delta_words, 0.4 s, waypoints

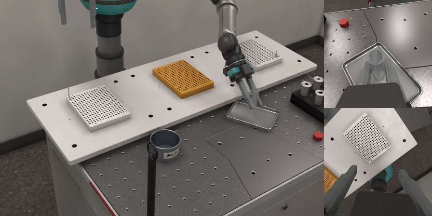R -230 587 1227, 0 100 0, -98 0 20, 80. L 342 868 1224, 41 64 -65, -85 0 -53, 23. Camera 885, 2 59 81, 100 -3 0

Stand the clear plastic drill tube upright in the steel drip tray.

R right 0 L right 1 down 5 tipaway 0 close 22
